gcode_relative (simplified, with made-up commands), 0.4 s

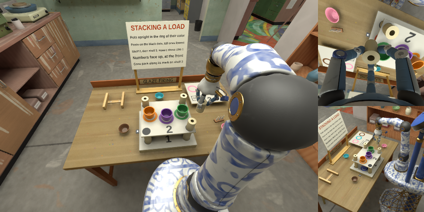R 410 -112 289, 1 -1 -100, 20 98 -1, 34, tips 0 -24 146, 22 13 146, -22 13 146. Base. Head -6 49. Camera 18 143 738, 66 -7 -75, -10 -99 0

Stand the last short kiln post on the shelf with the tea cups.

G91 G1 X-17.2 Y94.0 Z4.5 A0.0 B0.0 C0.0 S19.5
